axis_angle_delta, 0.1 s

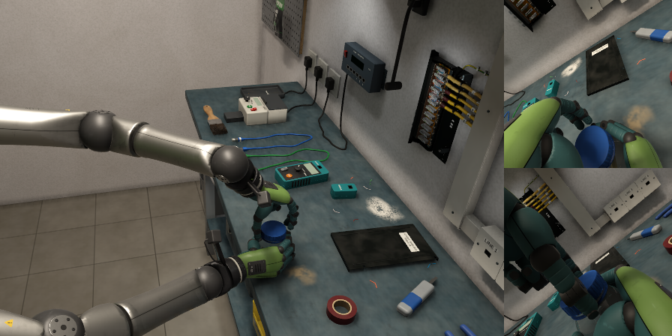R 768 137 57, 45 88 -15, 89 -43 13, 33, tips 14 16 123, 21 67 124, 4 61 124, -13 66 121, -28 88 110. L 754 113 101, 0 -1 -100, -94 -35 0, 68, tips 15 -5 124, 23 -88 125, 6 -88 125, -10 -40 66, -22 -39 60. Camera 554 -650 784, 16 82 -55, 99 -17 3

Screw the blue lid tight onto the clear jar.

right position: 0.0 0.0 0.0; gripper: 1.8; thumb: 0.1 3.3 -0.7; index: -0.1 -1.8 -0.5; middle: 0.0 -1.2 -0.5; ring: 0.1 -0.9 -0.3; little: 0.0 0.1 0.0
left position: 0.0 -0.1 0.1; rotation: 0.00 0.00 1.00 25.5; gripper: 6.9; thumb: 0.0 0.0 0.0; index: 0.0 -0.1 0.1; middle: 0.0 0.0 0.1; ring: 0.0 0.0 0.0; little: 0.0 0.0 0.0
